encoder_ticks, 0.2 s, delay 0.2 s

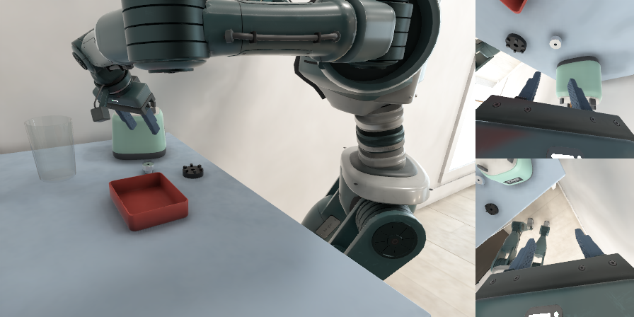R joints 105 47 -83 108 -74 104 -141, 417 -195 266, 0 0 -100, 40 -92 0, 77. L joints 89 43 -97 89 -59 63 -66, 492 106 114, -10 -58 -81, 98 -19 2, 54. Torso joints 419. Base. Camera 142 780 330, 17 -91 -37, -98 -20 4
3244,2587,1107,3271,1200,3232,445,77,3057,2535,940,3056,1378,2760,1300,54,419,0,0,2048

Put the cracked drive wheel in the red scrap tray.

3239,2589,1105,3275,1196,3227,445,77,3181,2362,912,2963,1305,2898,1375,62,424,0,0,2048
